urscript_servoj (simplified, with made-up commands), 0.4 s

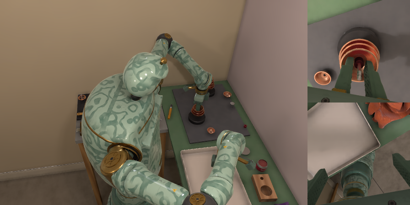R joints 119 33 -107 115 -101 94 -131, 395 -116 263, 0 0 -100, 0 -100 0, 110. L joints 44 93 -62 129 101 -84 53, 295 408 104, 0 0 -100, 16 99 0, 19. Torso joints 392. Base. Camera 247 -686 1168, -14 71 -69, 98 19 0
right: servoj([2.0802, 0.5711, -1.8710, 2.0053, -1.7590, 1.6428, -2.2853])
right: rq_move(0)
left: servoj([0.7664, 1.6207, -1.0822, 2.2462, 1.7711, -1.4697, 0.9333])
left: rq_move(211)
set_torso([0.392])
set_base([0.000, 0.000, 0.0000])

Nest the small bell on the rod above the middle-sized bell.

right: servoj([2.0804, 0.5719, -1.8710, 2.0065, -1.7591, 1.6426, -2.2849])
left: servoj([0.8152, 1.6765, -1.0058, 2.2847, 1.9066, -1.5610, 0.9524])
set_base([0.000, 0.000, 0.0002])
